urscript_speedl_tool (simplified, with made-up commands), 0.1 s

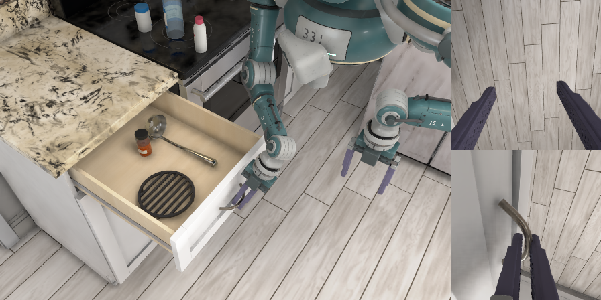R 25 945 646, -45 89 -10, 77 32 -55, 9. L 314 763 583, 0 100 0, 82 0 -57, 80. Camera 999, -1 75 67, 100 1 0

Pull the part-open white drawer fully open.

right: speedl(in_tool([-0.007, 0.053, -0.016, 0.00, 0.00, 0.00]), a=5)
right: rq_move(254)
left: speedl(in_tool([0.000, 0.000, 0.000, 0.00, 0.00, 0.00]), a=5)
left: rq_move(0)
